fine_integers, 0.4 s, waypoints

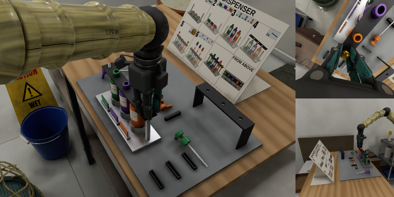R 740 -218 156, 0 0 -100, 84 54 0, 23. Camera 592 -684 653, 22 69 -69, 95 -30 0
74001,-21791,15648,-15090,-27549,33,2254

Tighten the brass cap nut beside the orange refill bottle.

73941,-21678,15735,-25335,-18538,13,1147
